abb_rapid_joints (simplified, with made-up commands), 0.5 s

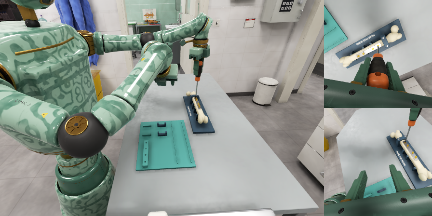R joints 82 12 -66 92 -116 79 -39, 477 119 1071, 1 71 -71, 100 -1 1, 50. L joints 91 30 -59 59 123 -140 -133, 616 289 1059, 2 0 -100, 50 86 1, 33. Torso joints 322. Base. Camera 572 -495 1345, -15 82 -54, 99 16 -3
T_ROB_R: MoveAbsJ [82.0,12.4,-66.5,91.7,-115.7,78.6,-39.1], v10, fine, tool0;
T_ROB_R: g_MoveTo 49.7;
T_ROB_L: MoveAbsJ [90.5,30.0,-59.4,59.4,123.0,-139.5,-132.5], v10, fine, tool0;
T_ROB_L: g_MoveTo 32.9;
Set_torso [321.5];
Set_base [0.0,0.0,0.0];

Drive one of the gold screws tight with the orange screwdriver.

T_ROB_L: MoveAbsJ [95.4,31.9,-69.0,60.4,125.3,-132.9,-91.7], v80, fine, tool0;
T_ROB_L: g_MoveTo 0.1;
Set_base [0.0,-0.1,0.0];
